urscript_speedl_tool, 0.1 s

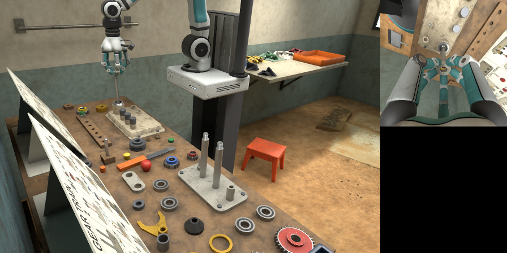R -317 339 1196, 0 100 0, -99 0 -11, 26, tips 0 -21 146, 20 -7 146, 12 17 146, -13 17 146, -20 -7 146. Base. Camera 572, 2 45 89, 100 -4 0

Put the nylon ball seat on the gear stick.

speedl(in_tool([-0.013, 0.010, 0.036, 0.00, 0.00, 0.00]), a=5)
rq_move(236)
set_thumb([0.000, 0.000, 0.000])
set_index([0.000, 0.000, 0.000])
set_middle([0.000, 0.000, 0.000])
set_ring([0.000, 0.000, 0.000])
set_little([0.000, 0.000, 0.000])
set_base([0.000, 0.000, 0.00])
